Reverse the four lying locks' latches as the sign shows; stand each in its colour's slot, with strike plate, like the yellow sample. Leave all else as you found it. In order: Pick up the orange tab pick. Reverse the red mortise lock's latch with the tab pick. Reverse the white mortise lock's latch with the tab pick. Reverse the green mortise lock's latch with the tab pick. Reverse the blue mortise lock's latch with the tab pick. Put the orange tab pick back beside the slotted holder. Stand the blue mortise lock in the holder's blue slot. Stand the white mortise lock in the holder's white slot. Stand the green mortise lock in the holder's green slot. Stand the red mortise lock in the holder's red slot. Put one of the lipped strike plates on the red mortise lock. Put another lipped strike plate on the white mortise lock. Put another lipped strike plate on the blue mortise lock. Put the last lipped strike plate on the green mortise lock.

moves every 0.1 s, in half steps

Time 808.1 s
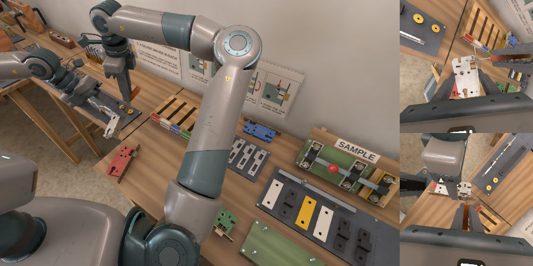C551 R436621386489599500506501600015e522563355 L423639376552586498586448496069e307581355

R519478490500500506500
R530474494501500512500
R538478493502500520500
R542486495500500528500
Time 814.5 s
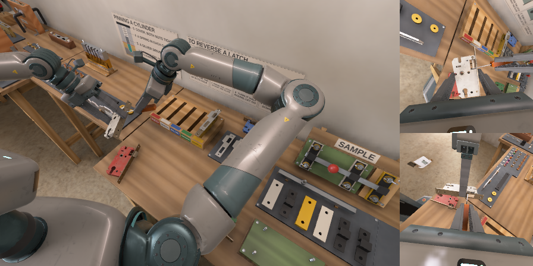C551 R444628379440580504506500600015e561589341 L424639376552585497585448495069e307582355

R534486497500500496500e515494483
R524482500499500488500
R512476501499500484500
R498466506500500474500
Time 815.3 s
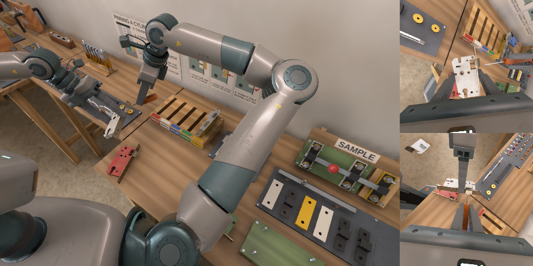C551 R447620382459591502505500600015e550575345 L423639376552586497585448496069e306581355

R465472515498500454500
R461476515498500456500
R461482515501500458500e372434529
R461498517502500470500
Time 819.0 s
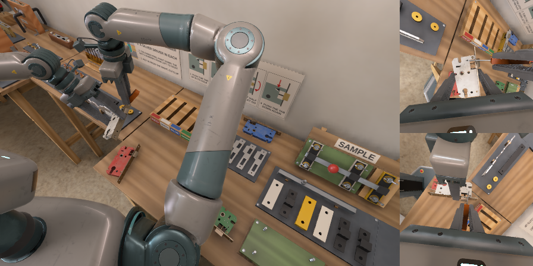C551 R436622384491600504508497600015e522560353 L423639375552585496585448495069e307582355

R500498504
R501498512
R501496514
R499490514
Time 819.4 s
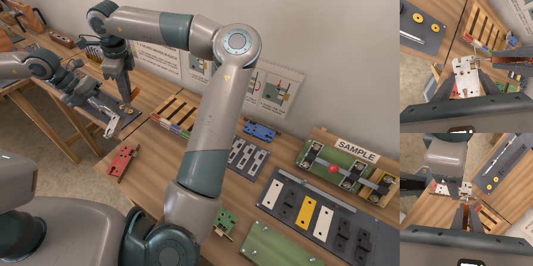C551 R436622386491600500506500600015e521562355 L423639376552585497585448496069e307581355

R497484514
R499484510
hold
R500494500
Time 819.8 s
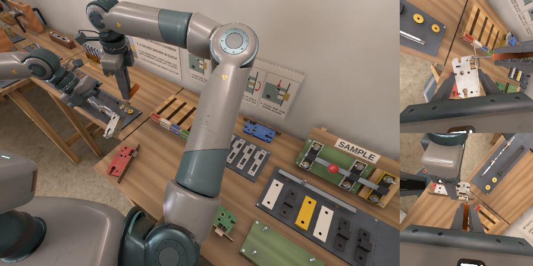C551 R435620388491600500506501600015e519562355 L423639376552585497585448496069e306581355

hold
hold
R510488497e506496496
R520476496e511490489
R531456491500500502500
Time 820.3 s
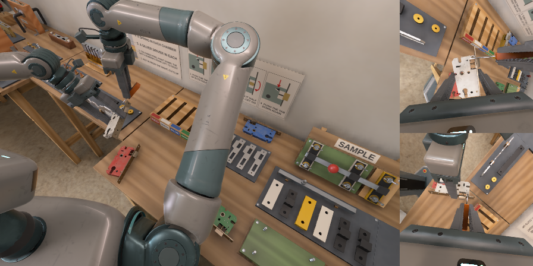C551 R436618388491600500506501600015e520561354 L423639376552585497585448496069e306581355

R539444487
R539442485
R533452483
R521470488
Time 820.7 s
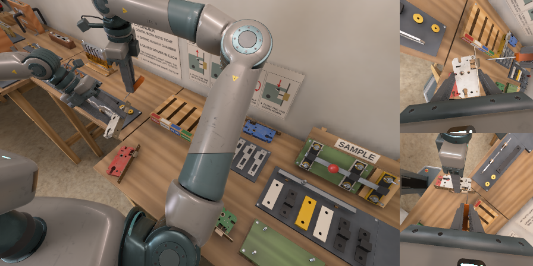C551 R442610386490599500506501600015e524558351 L423639376552585497585448496069e306581355

hold
hold
R502496496
hold
R502498496500498500500
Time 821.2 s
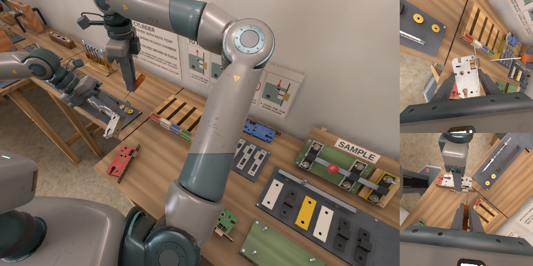C551 R443608385490600500506501600015e525557350 L423639376552585497585448496069e306581355

hold
hold
hold
B500499499
B498492492
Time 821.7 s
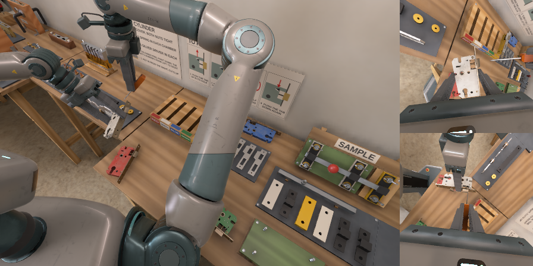C551 R443609385490600500505501600015e525558350 L423639376552585497585448496069e307581355

B495480479
B491465464
B488453452
B485445443
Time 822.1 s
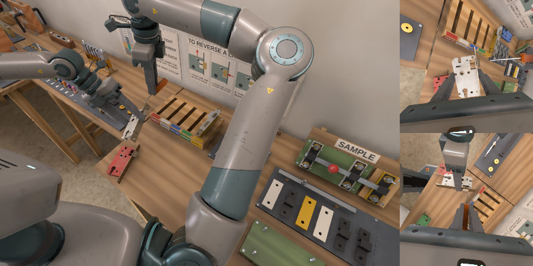C551 R462609381491600500512501599015e547558336 L441639373552585493584447490069e330581362

B484442439
B484443439
B486448444
B488456453
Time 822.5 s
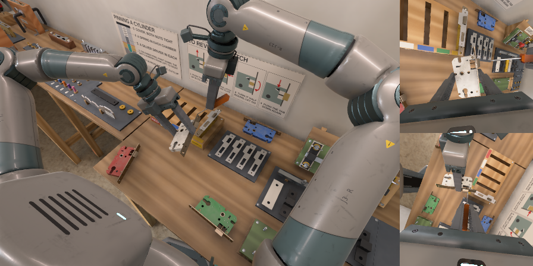C551 R509609364490599502529501596015e582558306 L487639360549586485582448475069e373581369

B492468466
B496482481
hold
hold
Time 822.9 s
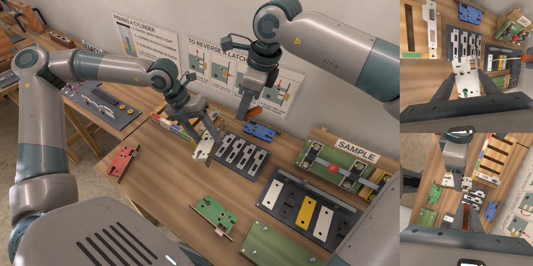C551 R530609352490599503538501593015e594558293 L508639350548586481580449468069e389582369

hold
hold
hold
hold
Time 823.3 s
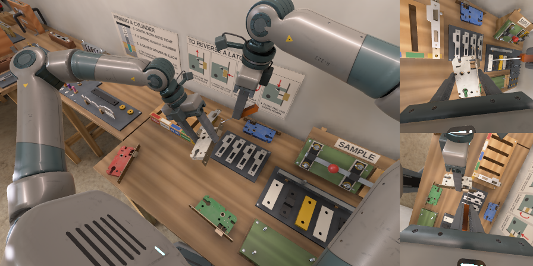C551 R528609353491600503537501593015e594558293 L506639351548585480579448468069e389581370

hold
hold
L498496498
hold
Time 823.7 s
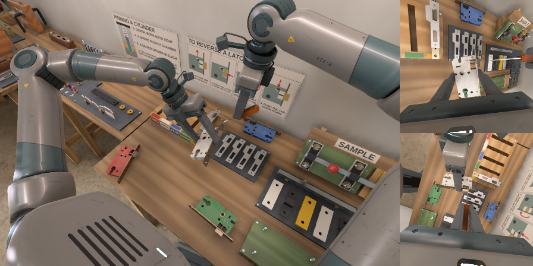C551 R528609353491600503537501593015e594558293 L506639351548585481579448468069e389581370

hold
L488500499502502502500
L470506504504504506500
L439518511509506515500
L407530518514510523500
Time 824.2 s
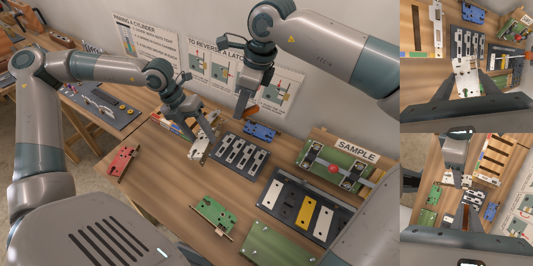C551 R528609353491600503537501593015e594558293 L503640352545587482580451466069e387582369

L377542522519514531500
L356550526521518534500e444504477
L346560527523520538500e440506475
L346568529521520538500e442512477
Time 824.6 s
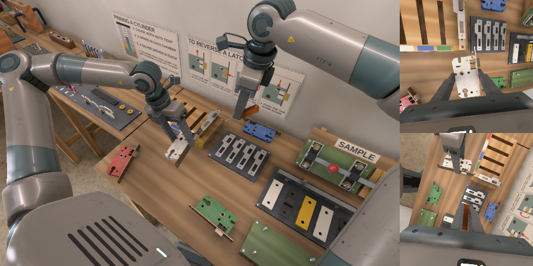C551 R528609353491600503537501593015e594558293 L482648356528595489584470454069e378582365

L358578526519518537500e450522482
L375584522517516533500e459530489
L405588518512512525500e472536496
L435584509507508517500e484538503
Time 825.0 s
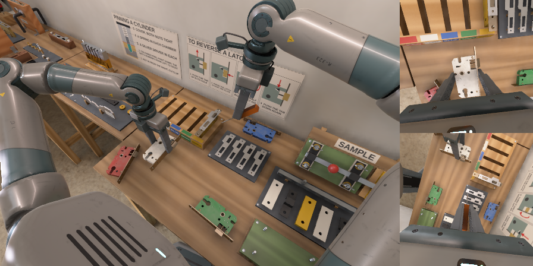C551 R528609353491600503537501593015e594558293 L462661360510599496583489445069e370586363

L462574505e495534506
L482558501502502506500
L494538498
L500520496
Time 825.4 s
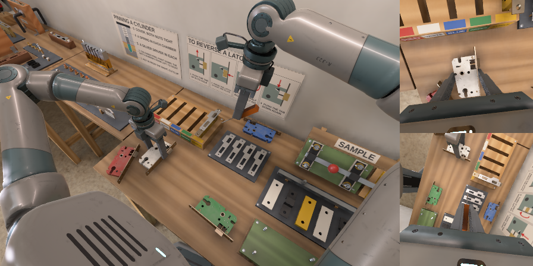C551 R528609353491600503537501593015e594558293 L457672361506600498582494443069e369591364

L502506496
hold
hold
hold
L500498498500500500519
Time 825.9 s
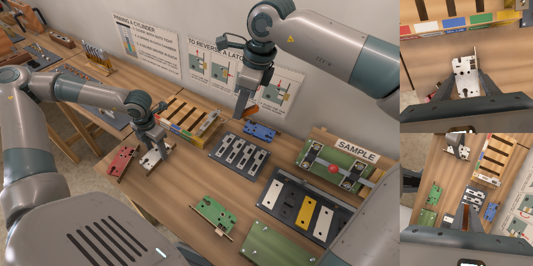C551 R528609353491600503537501593015e594558293 L457674361505600498582494443069e370591364

hold
hold
hold
L502494498
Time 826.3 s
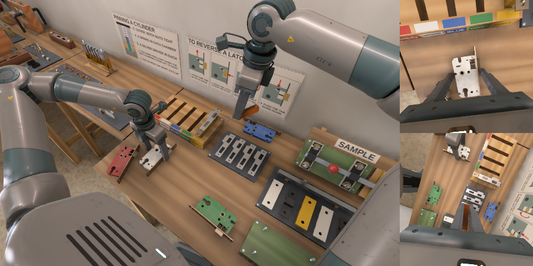C551 R528609353491600503537501593015e594558293 L457674361505600498582494443088e370592364

L502486498
L503472494500502500500
L507454489502506500500
L520444474502516500500
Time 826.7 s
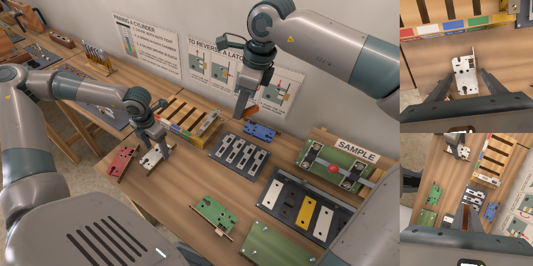C551 R528609353491600503537501593015e594558293 L457669360506600498581494442088e370590364

L539442457502532502500
L563452433502550502500
L585468411500566504500e615454537
L600480393500578504500e644456540
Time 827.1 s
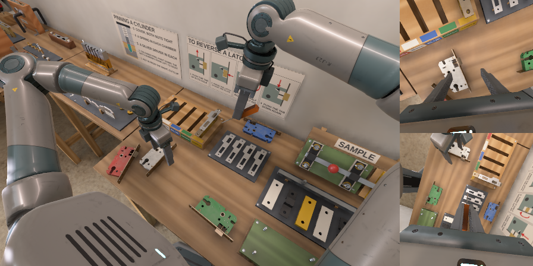C551 R528609353491600503537501593015e594558293 L467662350504600498562496422088e379584367

L605488385500584504500e660460539
L607490383500588502500e671468530
L607492383500588502500e678474521
L609492381498588500500e682482511
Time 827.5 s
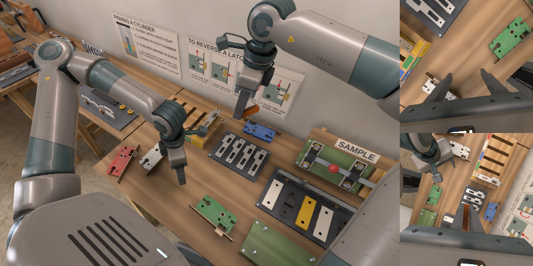C551 R528609353491600503537501593015e594558293 L484661332500600498519498402088e406577372

L609492381498588500500e685488501
L609492381496588500500e684496489
L607492381496588500500
L603492385496584500500
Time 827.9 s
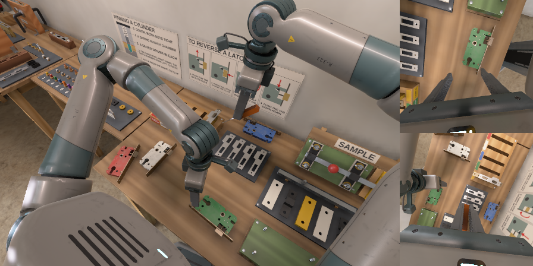C551 R528609353491600503537501593015e594558293 L501660314498600496471496404088e436575371

L594492396496578500500
L577494413496564500500
L557496435496546500500
L535496459498528498500
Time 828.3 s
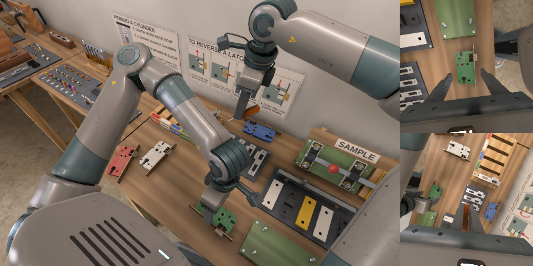C551 R529609353491600503537501593015e594558293 L514659301496600496441494419088e459576365

L516498479498514498500
hold
hold
hold
hold
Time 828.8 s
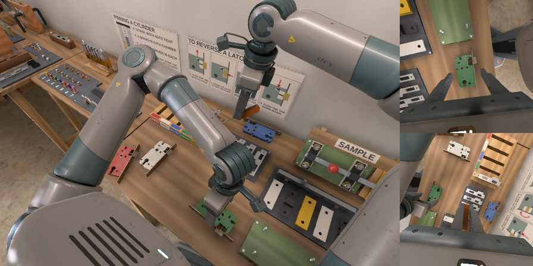C551 R529609353491600503537501593015e594558293 L515659299496600495438494422088e462577364

hold
hold
L496498500
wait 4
L498508498
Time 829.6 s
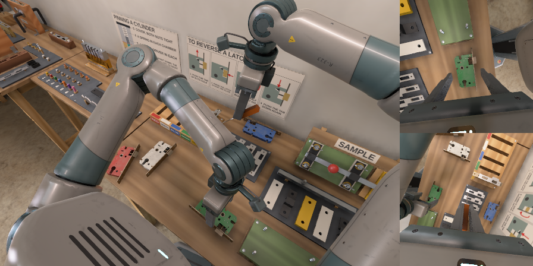C551 R529609353491600503537501593015e594558293 L515659299496600495438494422088e461577364

L498520498
L498540498502502500500
L498556500
L498564500e515538509
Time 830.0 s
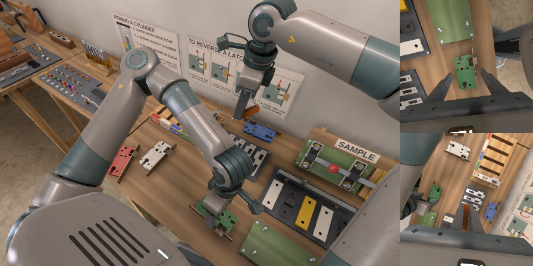C551 R529609353491600503537501593015e594558293 L515664299496600496437494422088e463580365

L498562500e513536507
L498550500
L498534498
L498520498
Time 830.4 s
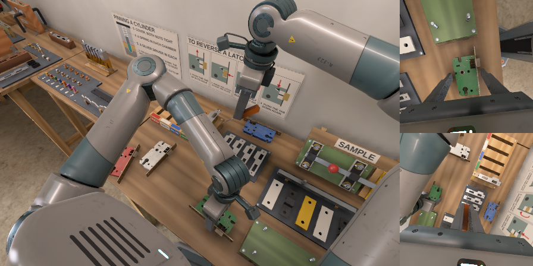C551 R529609353491600503537501593015e594558293 L515672300496600496437494422088e465585365

L498508498
hold
L498500498500500500460
L498498498500500500460
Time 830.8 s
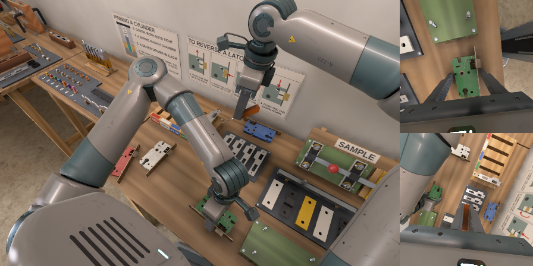C551 R529609353491600503537501593015e594558293 L515674300496600496437494422070e465586366

L498498498500500500460
L498498498500500500490
L498500498500500500490
L498500498500500500490
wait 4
L498490500
L498478500
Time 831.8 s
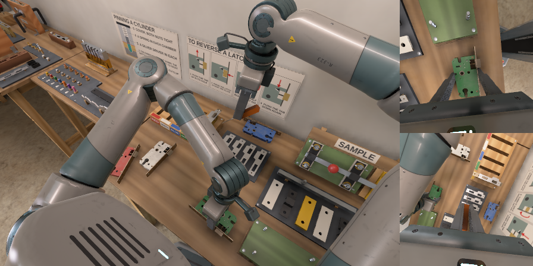C551 R529609353491600503537501593015e594558293 L515674300496600496437494422069e465586366

L498456502500496500500
L498436506500492498500
L495424518498478494500
L493424533497462490500
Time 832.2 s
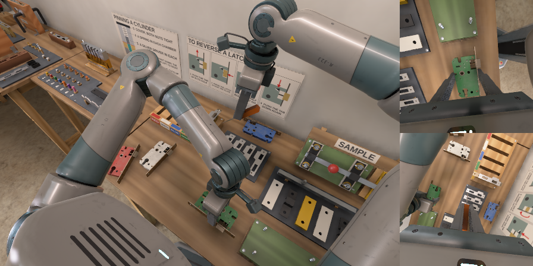C551 R529609353490600503537501593015e594558293 L515666301497600495440495420069e462581366

L488434551495444486500
L485444565491430485500e382474528
L484452576489420483500e370484529
L485456582485414483500e364492527
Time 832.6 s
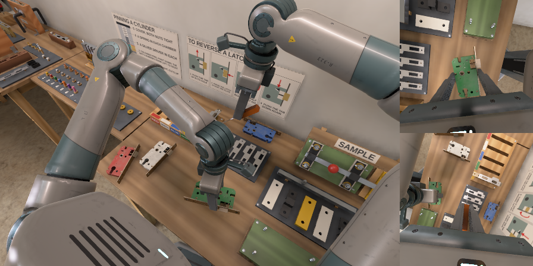C551 R529609353490600503537501593015e594558293 L513656312509599491476494403069e445576370

L483458582483412483500e363500521
L483458584479414486500e365506517
L483458582477414486500e368510511
L485458584475414486500e374514506
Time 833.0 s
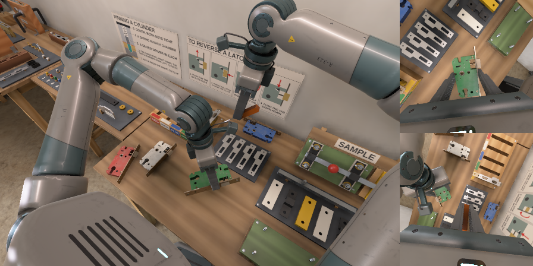C551 R528609353491600503537501593015e594558293 L510650325522597487522482404069e423576373

L485458582471416486500e378520502
L485458582467416487500e383522498
L483458582465418487500e389524493
L485458582463420489500e399526492
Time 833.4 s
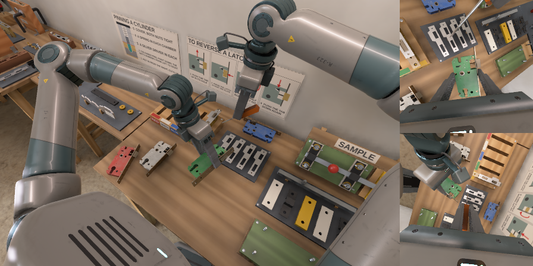C551 R528609353491600503537501593015e594558293 L508644338536592484560464429069e405579372

R496504496 L484460576463426491500e413522489
R490510497 L488464569465434493500
R480526498 L490472553471450494500
R472538500502498500500 L493478537480464496500
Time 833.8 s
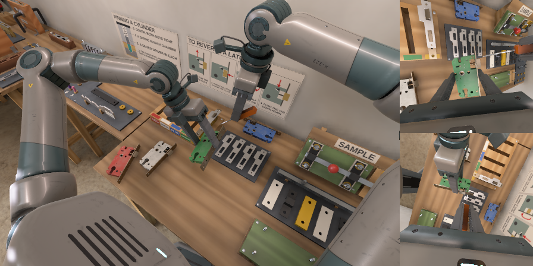C551 R527610353491600503537501593015e594558294 L506640348545587482577452458069e392582371

R466548503
R464550505
R470542504
R478532504 L500496498500498498500
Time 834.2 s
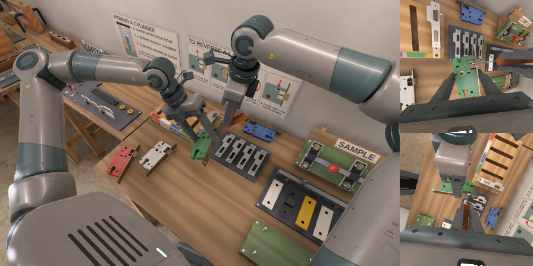C551 R521619354491600503536500593015e592561297 L506638351547586481580449467069e389583370

hold
hold
hold
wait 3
L502496496
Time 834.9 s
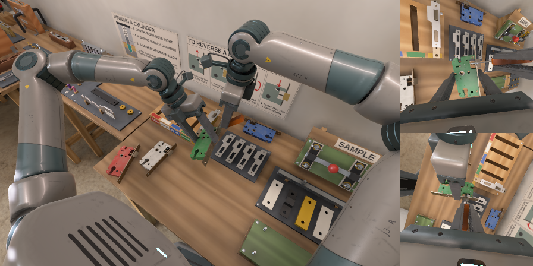C551 R520620355491600504537500593015e592562298 L506638351548586482580449468069e389583370

L504496496
hold
hold
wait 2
R500502500500502500500
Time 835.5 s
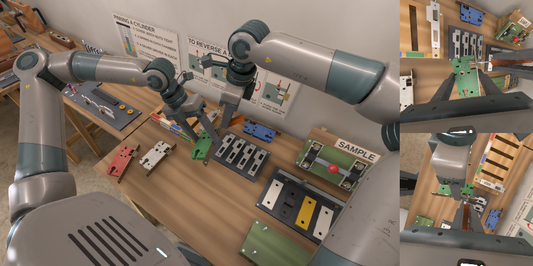C551 R520620355491600504537500593015e592562298 L506638351548586482580449468069e389583370

R502504500502502500500
R502506500
R504504500
R504502502
